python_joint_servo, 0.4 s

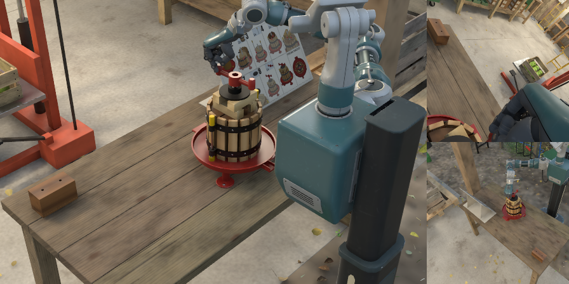R joints 86 57 -69 104 81 -73 19, 571 -170 321, -1 0 -100, 88 48 -1, 0, tips 21 44 80, 17 48 124, 6 43 74, -10 41 66, -22 39 60. Torso joints 649. Base. Camera -572 988 1258, 57 -57 -59, -71 -71 0
arm.servo_j([1.502, 0.990, -1.210, 1.810, 1.411, -1.270, 0.323])
arm.gripper.move(0.000)
arm.move_thumb(0.021, 0.044, 0.080)
arm.move_index(0.017, 0.048, 0.124)
arm.move_middle(0.006, 0.043, 0.074)
arm.move_ring(-0.010, 0.041, 0.066)
arm.move_little(-0.022, 0.039, 0.060)
torso.move(0.649)
base.move(0.000, 0.000, 0.000)

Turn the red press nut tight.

arm.servo_j([1.469, 1.108, -1.172, 1.797, 1.476, -1.253, 0.191])
arm.move_thumb(0.021, 0.045, 0.081)
arm.move_index(0.017, 0.048, 0.125)
arm.move_middle(0.006, 0.044, 0.075)
